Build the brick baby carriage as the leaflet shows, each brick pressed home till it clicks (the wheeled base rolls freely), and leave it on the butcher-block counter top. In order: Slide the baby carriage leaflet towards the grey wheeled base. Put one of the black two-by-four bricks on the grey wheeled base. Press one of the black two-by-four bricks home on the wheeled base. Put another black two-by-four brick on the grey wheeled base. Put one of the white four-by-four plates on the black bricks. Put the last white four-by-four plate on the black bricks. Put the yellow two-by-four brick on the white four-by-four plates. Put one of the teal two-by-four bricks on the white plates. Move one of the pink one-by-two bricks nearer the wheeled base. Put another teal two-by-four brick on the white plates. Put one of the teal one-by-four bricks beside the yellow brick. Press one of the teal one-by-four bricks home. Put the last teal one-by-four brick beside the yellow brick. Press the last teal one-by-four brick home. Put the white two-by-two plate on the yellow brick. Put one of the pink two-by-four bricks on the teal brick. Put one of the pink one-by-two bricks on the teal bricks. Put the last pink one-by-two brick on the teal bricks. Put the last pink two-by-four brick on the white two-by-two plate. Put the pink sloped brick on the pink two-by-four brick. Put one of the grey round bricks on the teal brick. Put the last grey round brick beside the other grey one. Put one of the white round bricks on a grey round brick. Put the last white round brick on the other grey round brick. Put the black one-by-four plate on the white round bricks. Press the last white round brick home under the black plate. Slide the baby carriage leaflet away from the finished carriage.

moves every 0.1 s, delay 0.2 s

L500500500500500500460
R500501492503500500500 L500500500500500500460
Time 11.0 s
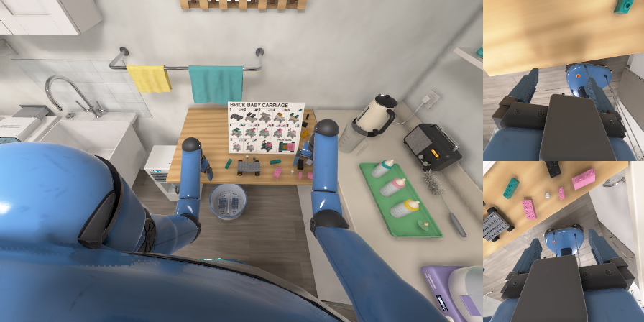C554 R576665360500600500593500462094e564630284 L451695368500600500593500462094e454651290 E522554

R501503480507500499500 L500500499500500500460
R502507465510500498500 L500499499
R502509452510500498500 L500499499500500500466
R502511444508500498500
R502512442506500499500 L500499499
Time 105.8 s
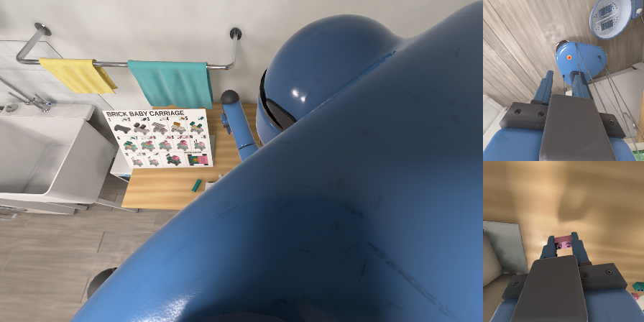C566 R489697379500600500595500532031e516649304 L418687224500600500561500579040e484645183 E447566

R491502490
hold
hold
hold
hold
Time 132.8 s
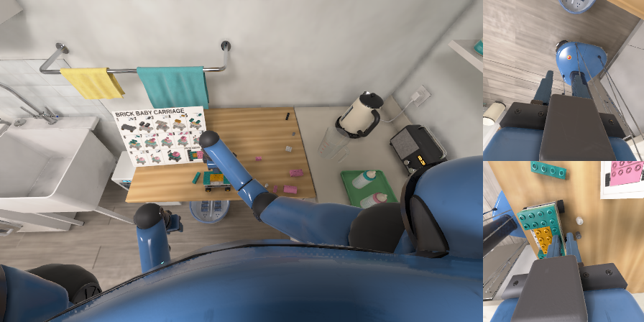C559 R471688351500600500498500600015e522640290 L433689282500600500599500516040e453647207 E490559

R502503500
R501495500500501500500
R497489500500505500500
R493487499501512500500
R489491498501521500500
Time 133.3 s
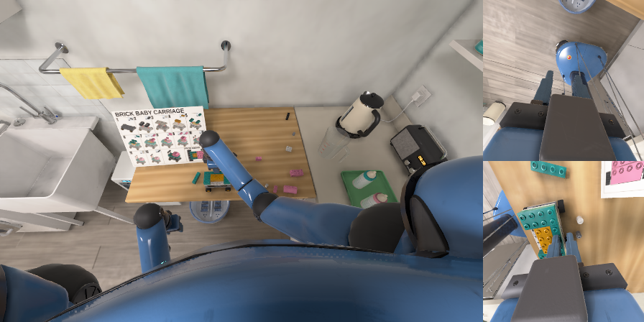C559 R472688350500600499499501600014e522640289 L433689282500600500599500516040e453647206 E490559

R485496498500529500500
R481498499500534500500
R479499499500537500500
R480501499500539500500
R480502498500539501500
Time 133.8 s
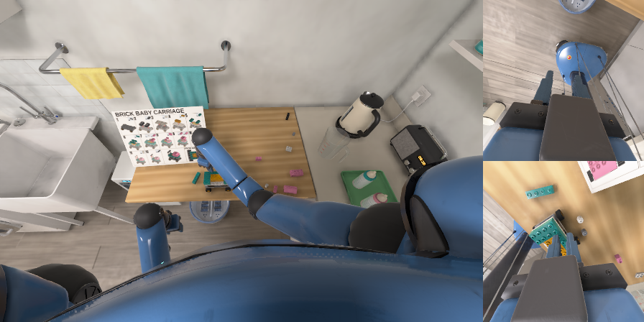C559 R465684350500600500542500591014e517638292 L433689282500600500599500516040e453647207 E490559

R479503498500539501500
R480505498500539500500
R479509498500539500500
R480513499500538501500
R482513499500534501500
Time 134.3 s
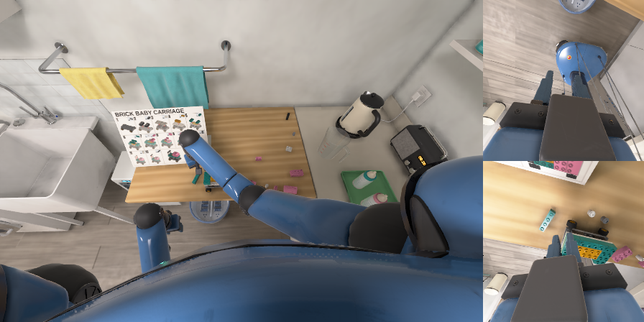C559 R453685349500600500593500538014e510633294 L433689282500600500599500516040e453647206 E490559

R485512499500529500500
R490514499500520500500
R494514499500511501500
R497509499500505501500
hold
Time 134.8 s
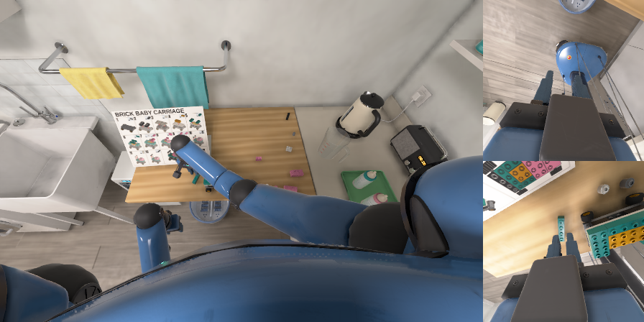C559 R444693348500600500598500480014e504627296 L433689282500600500599500516040e453647206 E490559

hold
hold
hold
R499510500500506500500
R498520499501511500500
R499519499501508500500
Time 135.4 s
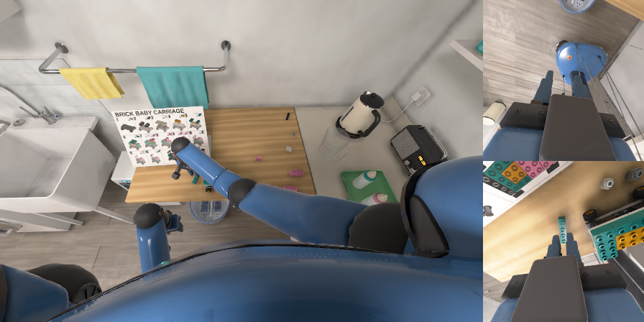C559 R443695348500600500597500476014e503627296 L433689282500600500599500516040e453647206 E490559

R500512499500503500500
R500506500
R500503501500500500500
R500501500
hold
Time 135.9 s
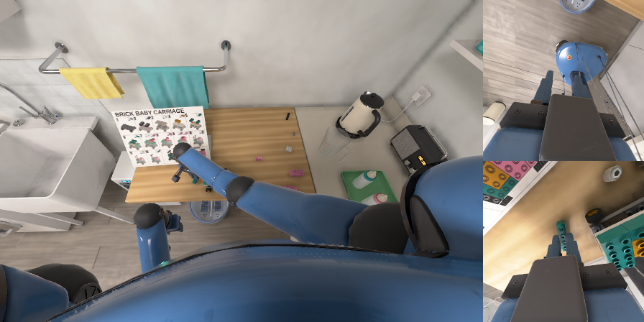C559 R443703348500600500594500465014e502625297 L433689282500600500599500516040e453647206 E490559

R500500500500500500485
R500500500
hold
hold
hold
hold
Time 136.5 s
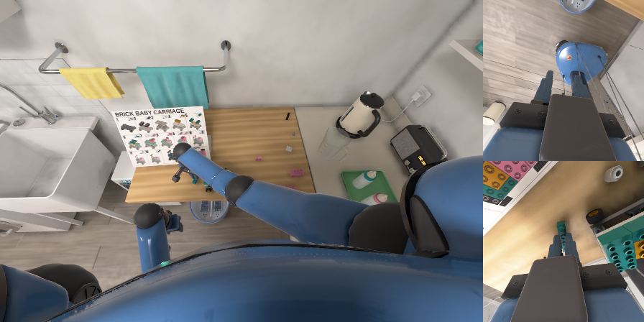C559 R443704348500600500594500465009e501624297 L433689282500600500599500516040e453647206 E490559

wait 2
R500486500
R502472499500498500500
R506468497500489500500
R511469495500479499500
R516468493500471499500
